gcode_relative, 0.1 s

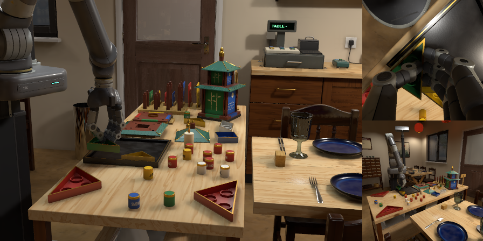R 382 116 71, -1 0 -100, 33 94 0, 0, tips 0 -11 175, 30 9 177, 0 9 177, -30 9 178. Base. Camera 1417 -949 515, -54 80 -25, 83 56 2

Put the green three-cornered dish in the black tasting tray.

G91 G1 X0.4 Y-0.6 Z-2.6 A0.6 B-0.4 C0.1 S0.0
